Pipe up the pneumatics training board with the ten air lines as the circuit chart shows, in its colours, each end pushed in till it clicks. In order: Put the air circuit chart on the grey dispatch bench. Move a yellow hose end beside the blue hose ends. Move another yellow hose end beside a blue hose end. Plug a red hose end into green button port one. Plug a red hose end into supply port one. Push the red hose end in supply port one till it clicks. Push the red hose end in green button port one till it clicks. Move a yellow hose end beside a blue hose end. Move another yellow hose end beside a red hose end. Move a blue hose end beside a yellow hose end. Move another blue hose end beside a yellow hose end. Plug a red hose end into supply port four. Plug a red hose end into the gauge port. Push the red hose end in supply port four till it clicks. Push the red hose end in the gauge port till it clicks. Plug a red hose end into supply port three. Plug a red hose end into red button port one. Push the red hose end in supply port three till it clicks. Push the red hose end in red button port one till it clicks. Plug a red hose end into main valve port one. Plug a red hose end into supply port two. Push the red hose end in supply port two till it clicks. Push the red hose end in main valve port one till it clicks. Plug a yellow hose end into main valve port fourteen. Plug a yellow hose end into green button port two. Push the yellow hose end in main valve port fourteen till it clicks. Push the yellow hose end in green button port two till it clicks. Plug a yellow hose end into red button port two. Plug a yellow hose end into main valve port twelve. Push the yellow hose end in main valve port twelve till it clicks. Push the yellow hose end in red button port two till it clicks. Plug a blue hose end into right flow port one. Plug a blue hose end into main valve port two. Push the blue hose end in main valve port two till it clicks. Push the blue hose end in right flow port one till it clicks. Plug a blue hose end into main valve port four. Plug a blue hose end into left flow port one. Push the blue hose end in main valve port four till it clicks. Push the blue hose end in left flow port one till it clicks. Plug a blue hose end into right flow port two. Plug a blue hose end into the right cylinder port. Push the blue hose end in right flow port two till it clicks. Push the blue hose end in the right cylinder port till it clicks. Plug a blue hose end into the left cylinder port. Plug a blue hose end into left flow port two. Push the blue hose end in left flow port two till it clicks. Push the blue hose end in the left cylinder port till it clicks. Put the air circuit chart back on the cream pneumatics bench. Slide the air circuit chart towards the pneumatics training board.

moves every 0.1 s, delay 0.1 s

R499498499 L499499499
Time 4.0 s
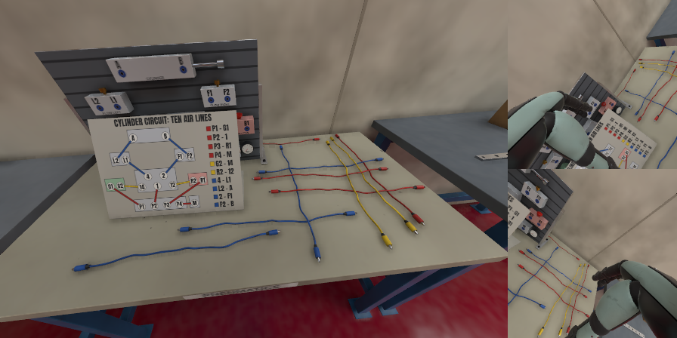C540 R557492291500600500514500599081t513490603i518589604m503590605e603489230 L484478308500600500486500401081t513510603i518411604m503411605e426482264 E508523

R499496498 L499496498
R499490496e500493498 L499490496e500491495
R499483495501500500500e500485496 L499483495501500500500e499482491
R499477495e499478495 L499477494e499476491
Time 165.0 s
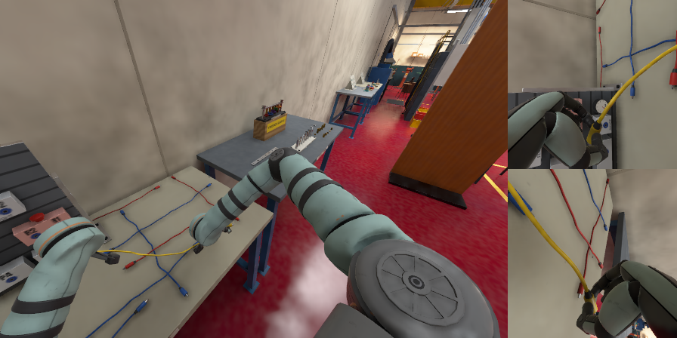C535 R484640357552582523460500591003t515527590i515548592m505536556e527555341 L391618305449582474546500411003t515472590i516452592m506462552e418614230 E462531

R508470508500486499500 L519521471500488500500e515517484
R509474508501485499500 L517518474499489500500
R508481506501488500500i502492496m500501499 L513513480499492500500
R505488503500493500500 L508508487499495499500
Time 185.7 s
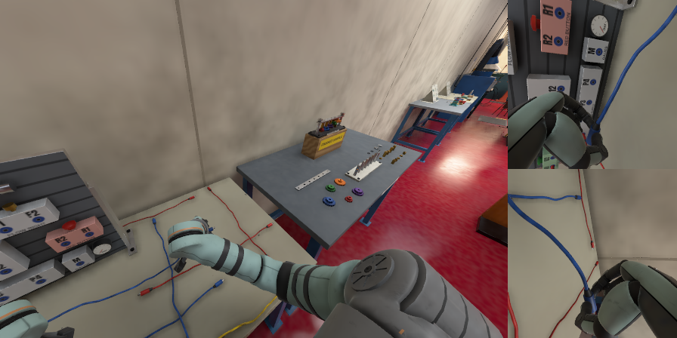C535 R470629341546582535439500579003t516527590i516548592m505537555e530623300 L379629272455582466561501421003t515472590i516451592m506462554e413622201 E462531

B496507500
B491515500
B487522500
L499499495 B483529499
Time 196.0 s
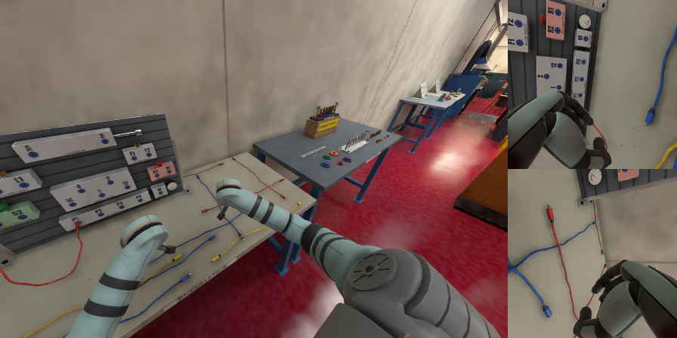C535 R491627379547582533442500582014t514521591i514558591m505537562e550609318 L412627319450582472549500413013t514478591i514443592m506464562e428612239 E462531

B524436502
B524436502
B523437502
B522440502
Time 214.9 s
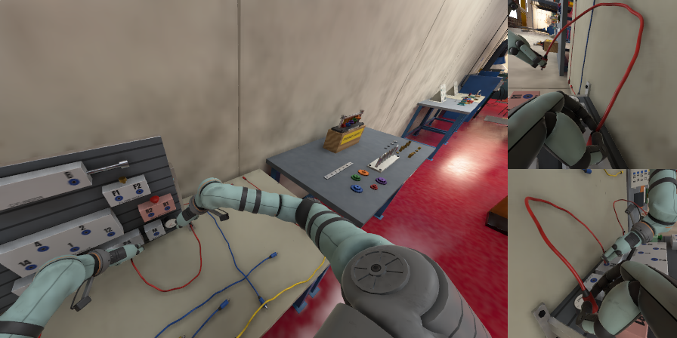C535 R448627350477580555421518441003t516528591i515548592m506538553e546594332 L405645328468582548420504440001t515472590i516454592m506463562e402607223 E462531

Rt498512494i503487491 L499497502m500500497
L499497502t499492496i501508496m500500497
hold
L498498501
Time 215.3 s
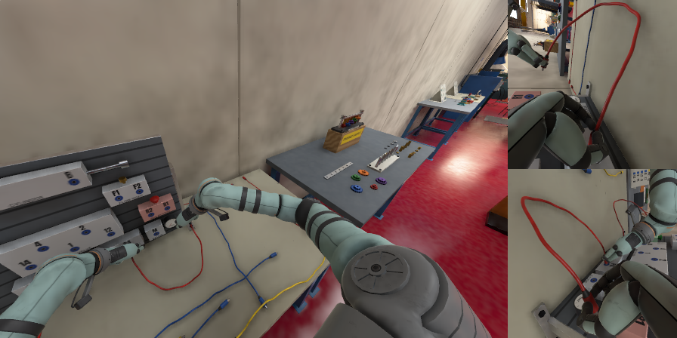C535 R448627350477580555421518441003t514528591i515548592m506538553e546594332 L405644329468582548420504440001t516472590i516454591m506463558e402607223 E462531

Lm500500497
hold
hold
L497499501m500500498
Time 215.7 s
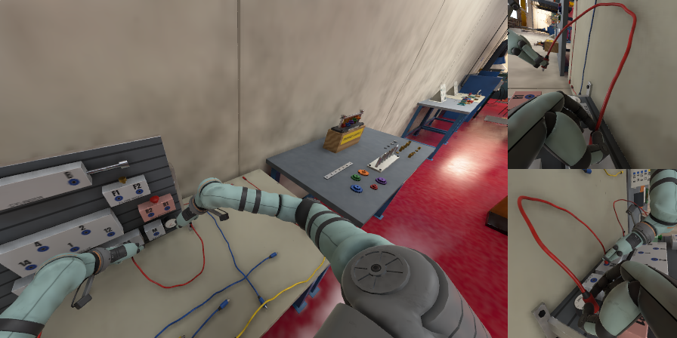C535 R448627350477580555421518441002t513528591i515548592m506538553e546594332 L405644329468582548420504440001t516472590i516454591m506463555e402607223 E462531

L496499501
L494499502
L493500504
L492500506
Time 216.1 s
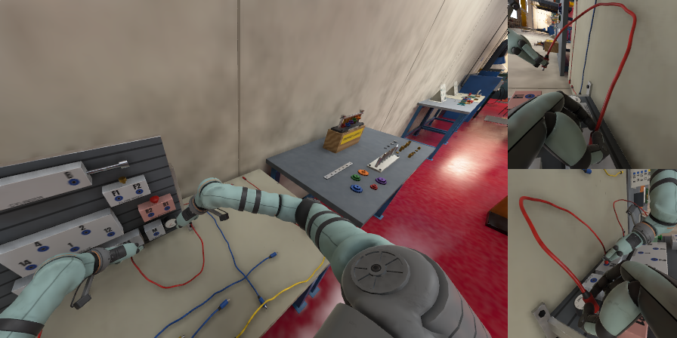C535 R448627350477580555421518441002t513528590i515548592m506538553e546594333 L404644329468582548420504440001t516472590i516454591m506463553e402606224 E462531

L492499507500500500500
L494499505
Rt502512495
hold
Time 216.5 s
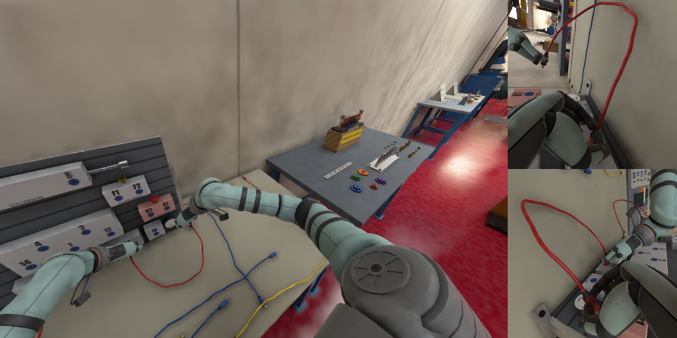C535 R447627350477580555421517441002t513528590i515548592m506538553e545594333 L403644330468582548420504440001t517473590i516454590m506463553e401606225 E462531

hold
L495499502t499492497i501506498m500499500
L496498502t498496498i500501499m500500503
L498499501t498502500i499493501m500500506
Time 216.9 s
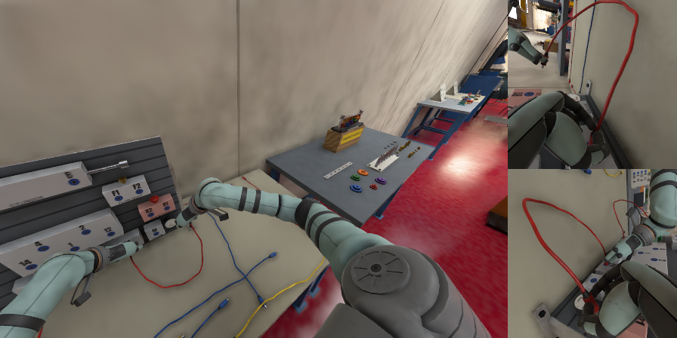C535 R448627350477580555421517441002t513528591i515548592m506538553e545594333 L403644330468582548420504440002t517472590i516454590m506463553e402606225 E462531

L500498500t497505501i498490501m499499506
L501498499t497506502i498489502m499500505
L501498499t497506501i499493501m500501504
L502497498t498503500i500498500m500501503
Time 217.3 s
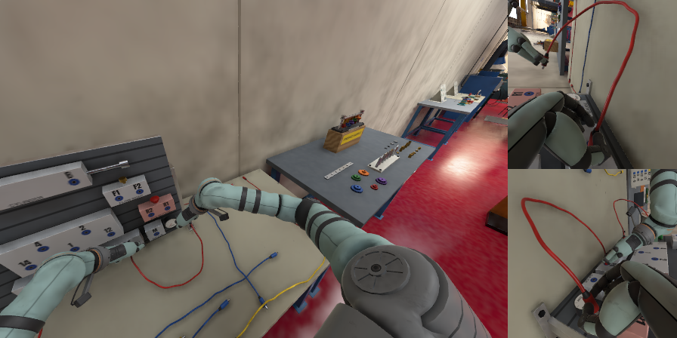C535 R448627350477581555421518441003t513528591i515548592m506538553e547594332 L404644329468582548420504440011t515476591i514444591m505463560e403606224 E462531

L502494497t500500499
L503489495t500499500i500501500e500501498
L504484494
L504485494
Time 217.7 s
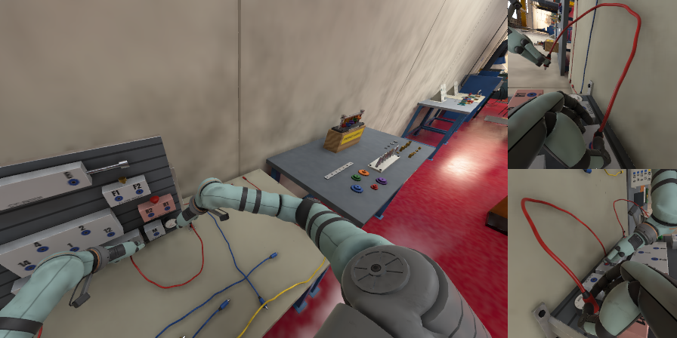C535 R448627349477581555421518441003t513528591i515548592m506538553e547594332 L405641328468582548420504440012t514477590i515444591m505463562e402606222 E462531

L503489495
L502494497
hold
hold
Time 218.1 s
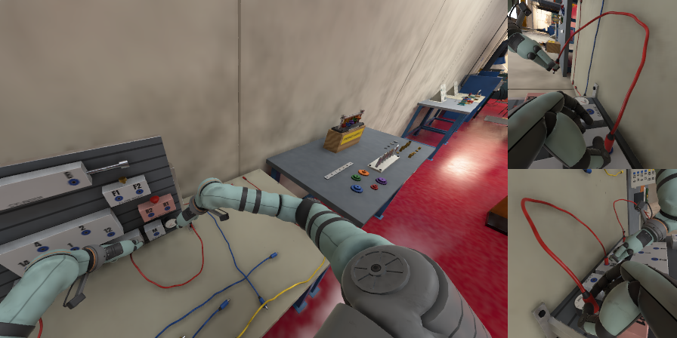C535 R448627349477581555421518441003t513528591i515548592m506538553e547594332 L406638327468582548420504440011t514477591i514444591m505463562e401606221 E462531

L499497496t500501500i500499500
R500499498t503512495 L498495492499500501500
R498501493 L496494486498500502500
R496504488499500500500 L493492481498500503500
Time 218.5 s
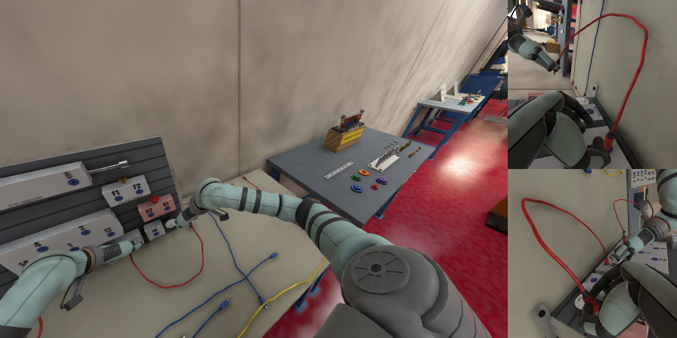C535 R448628349477581555421517441003t514528591i515548592m506538553e546595332 L405637325467582547420502440012t514478591i514443591m505463562e399605218 E462531

R491509484499501499500 L492490477497500504500
R486513480499501499500 L491491475496500504500
R481514482498501499500 L490491475497501504500
R476515486498501499500 L489490476497501504500
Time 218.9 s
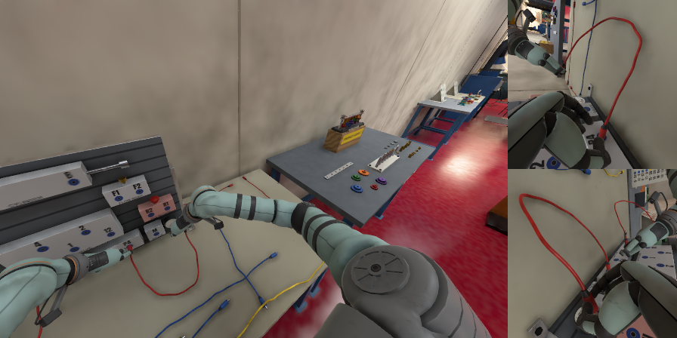C535 R443633342478582553421517441003t515528591i515548592m506538553e540599329 L401633315462582543420495440013t514478591i514443591m505463562e394603210 E462531

R472516491498501499500t501513493i503486490 L487490479496500504500
R471516494498501499500t502515492i504485489 L485490482496500504500
R472514496499501499500t502517490i504483487 L483490488497500503500
R475512496499501499500t502519489i504482485 L483491493498500503500
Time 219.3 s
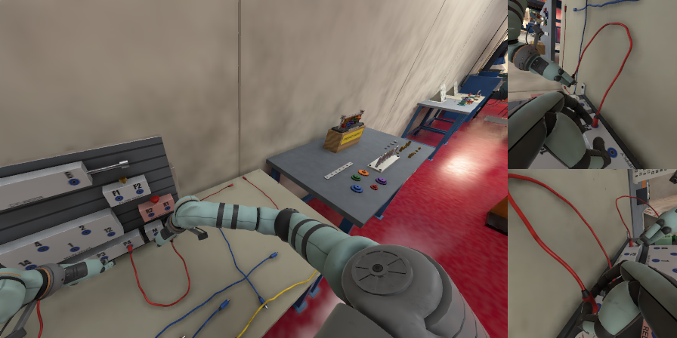C535 R432640339481584551420517442003t515528591i515548592m506538553e530600326 L395630307458581540420488441013t514478591i514443591m505463562e390600206 E462531

R482508497 L486493496498500503500
R489504498 L491494498
R496501499i504481485 L497496499
hold
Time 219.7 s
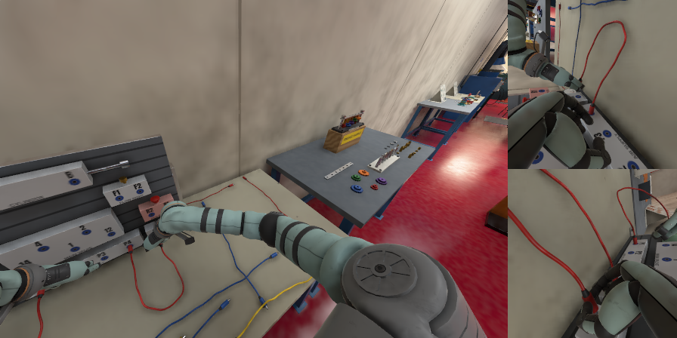C535 R423645338482585550420517442002t515528591i516548592m506538553e521600323 L389627305455581538421483441013t514478591i514443591m505463562e388596205 E462531

hold
hold
R501499499
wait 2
L502499500
hold
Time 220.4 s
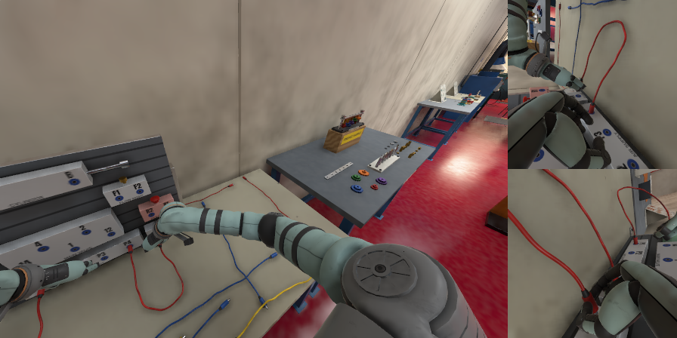C535 R423645338482584550420517442003t515528591i516547592m506538553e521600323 L389627305455581538421483441013t514478591i514443591m505463562e388596205 E462531

hold
hold
R500498502496500497500
R498498505492499494500
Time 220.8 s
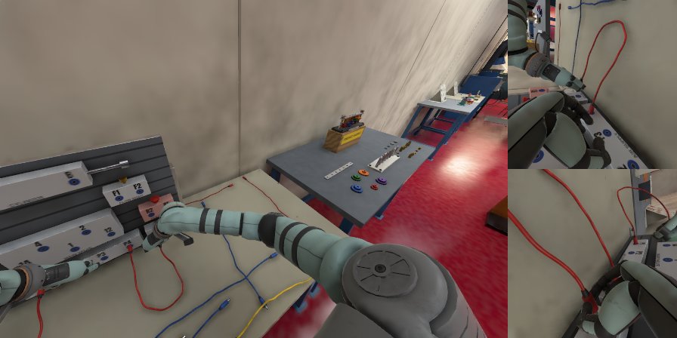C535 R423645338484586548420517442002t515528591i516547592m506538553e519599323 L389627305455581538421483441013t514478591i514443591m505463562e388596205 E462531

R496498508491498493500
R495498508490498493500
R495498507493499495500
R496498506498499498500
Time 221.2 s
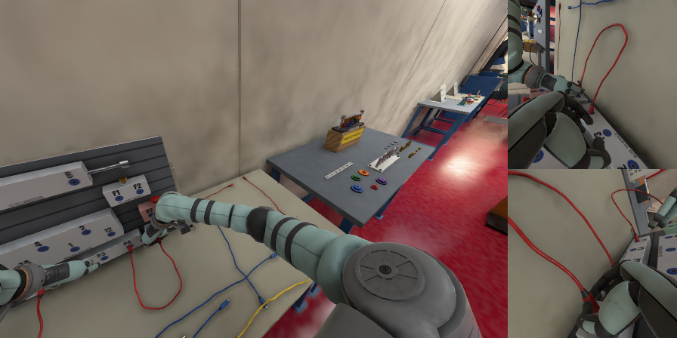C535 R421645341491593536424517438002t515528590i516547592m506538553e511593322 L389628305455581538421483441013t514478591i514443591m505463562e388596205 E462531

R498498506
R499497506
R499497506
R499497506
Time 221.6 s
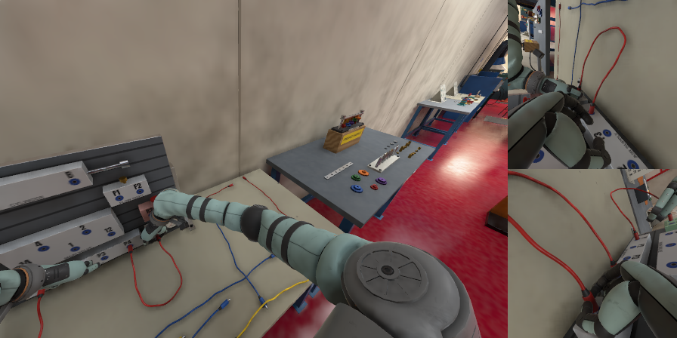C535 R420645344491593536424517437002t516528590i516547592m506538553e508592322 L389627305455581538421483441013t514478591i514443591m505463562e388596205 E462531

hold
hold
hold
R500497504
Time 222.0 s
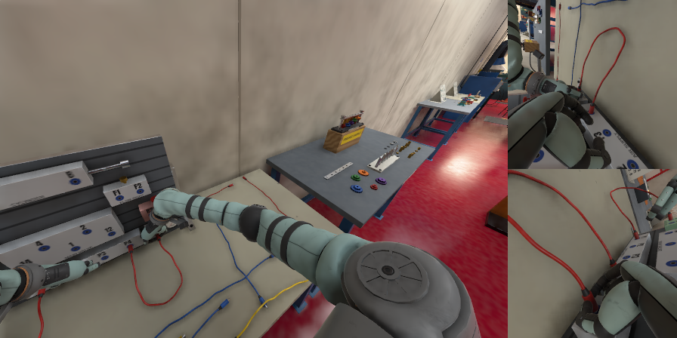C535 R419645344491593536424517437002t516528590i516547592m506538553e507592322 L389627305455581538421483441013t514478591i514443591m505463562e388596205 E462531

hold
hold
R501498503t501514493i503485490
R501498502t500505498i501494497
R501498501t500499500i500501500
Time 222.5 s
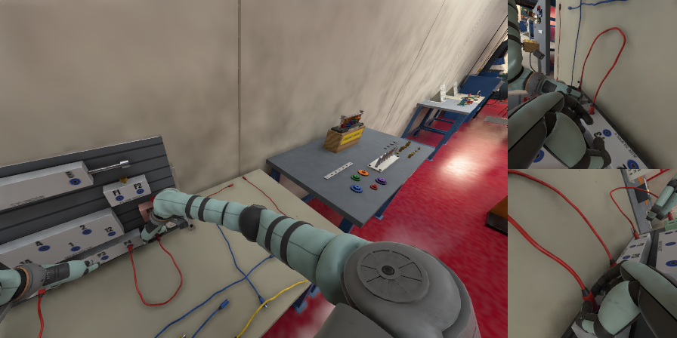C535 R419645344491593536424517437002t516528590i516547592m506538553e507592322 L389627305455581538421483441013t514478591i514443591m505463562e388596206 E462531

R501498500t500499500
Rt500498500i500502500
Rt500498500i500502500
R503498498501501504500t499494501i499507500m500500501
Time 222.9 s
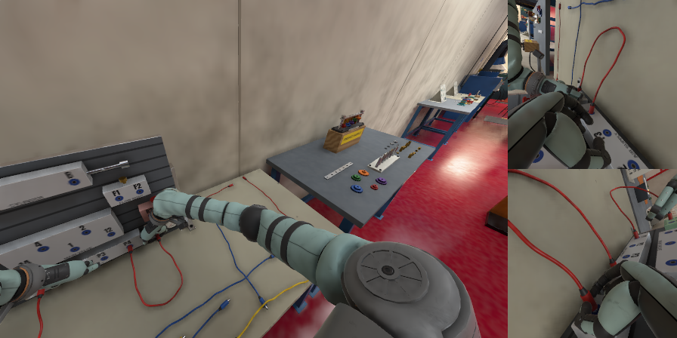C535 R419645344491593536424517437005t517526591i516550592m506538553e508592322 L389628305455581538421483441013t514478591i514443591m505463562e388596205 E462531

R505498496502501509500t498494500i499507499m500499505
R508499494504501515500t498497500
R509500493505501519500t499501500i499501500m500500505
R508499494504501518500t499502500m500500505
